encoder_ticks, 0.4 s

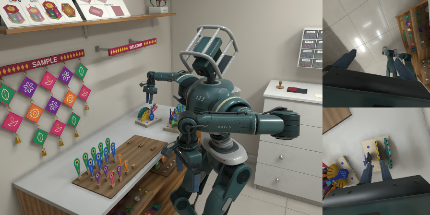R joints 97 119 -99 66 -79 85 -80, 125 -736 930, 21 12 -97, 45 -89 -2, 24. L joints -7 109 17 111 111 -91 25, 361 408 1080, 0 0 -100, 0 -100 0, 110. Torso joints 395. Base. Camera 688 1059 1632, -32 -87 -37, -93 36 -3
3154,3403,927,2795,1153,3016,1132,24,1964,3290,2242,3311,3311,1008,2337,110,395,0,0,2048

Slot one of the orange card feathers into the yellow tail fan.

3123,3417,949,3063,1108,2984,1366,24,1964,3289,2242,3312,3310,1008,2338,110,396,0,0,2048
